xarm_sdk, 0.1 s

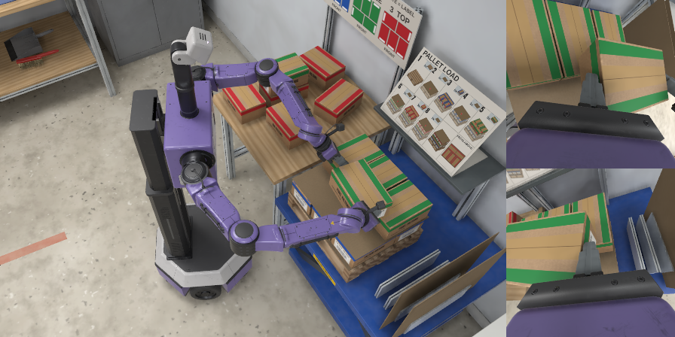R 687 -366 287, 65 46 -61, 48 -87 -14, 0. L 618 -146 285, 66 -25 -71, 3 -94 35, 0. Base. Camera 213 -1191 1705, 3 60 -80, 100 -7 -2
right.set_servo_cartesian([686.6, -365.6, 287.1, -166.7, -51.5, 18.3])
right.set_gripper_position(0)
left.set_servo_cartesian([618.4, -145.6, 285.3, 153.5, -37.8, 18.6])
left.set_gripper_position(0)
base.move(0.0, 0.0, 0.0)

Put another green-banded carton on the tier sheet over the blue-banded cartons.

right.set_servo_cartesian([681.9, -403.3, 286.6, -165.5, -52.3, 23.9])
left.set_servo_cartesian([594.4, -201.3, 284.2, 150.6, -38.2, 24.1])
left.set_gripper_position(4)
base.move(-0.1, 0.0, 0.0)
